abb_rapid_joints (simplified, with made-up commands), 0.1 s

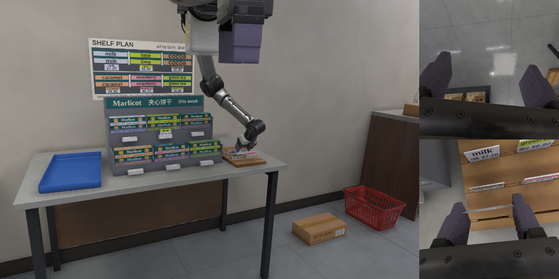R joints -18 37 -115 78 -20 -93 24, -238 -375 97, 19 -61 -77, -96 -29 0, 59. L joints 91 33 91 124 90 88 23, 48 622 545, 0 0 -100, 0 -100 0, 94. Torso joints 644. Base. Camera 152 1077 529, -14 -96 -25, -99 13 3
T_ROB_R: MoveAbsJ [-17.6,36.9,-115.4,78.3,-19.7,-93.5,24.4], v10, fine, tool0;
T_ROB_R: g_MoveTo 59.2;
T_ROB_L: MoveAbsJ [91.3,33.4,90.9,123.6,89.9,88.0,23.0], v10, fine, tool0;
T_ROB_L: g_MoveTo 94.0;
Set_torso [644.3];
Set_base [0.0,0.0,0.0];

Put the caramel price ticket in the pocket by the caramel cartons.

T_ROB_R: MoveAbsJ [-11.8,39.8,-114.6,85.4,-18.0,-94.6,19.1], v400, fine, tool0;
T_ROB_R: g_MoveTo 54.3;
Set_base [0.2,0.0,0.0];
